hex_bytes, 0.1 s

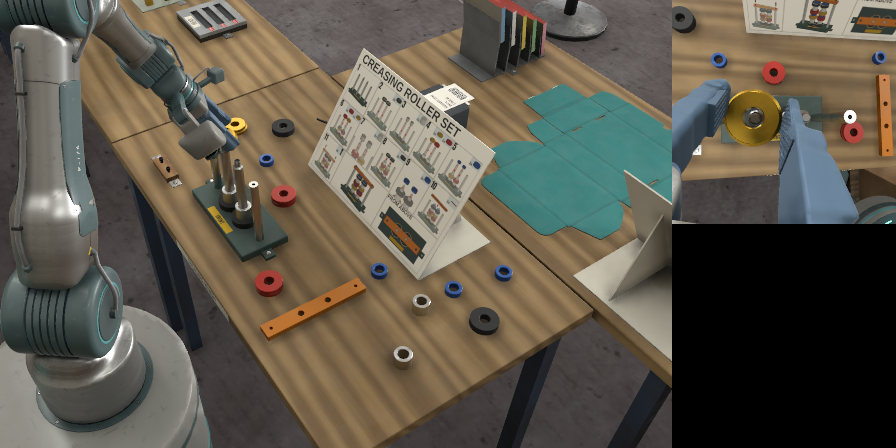R -211 899 1107, 47 87 17, 30 2 -95, 53. Base. Camera 1111, 0 71 70, 100 0 0

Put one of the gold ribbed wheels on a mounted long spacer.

7BD7FD86C7FF7FC7E083F800800800
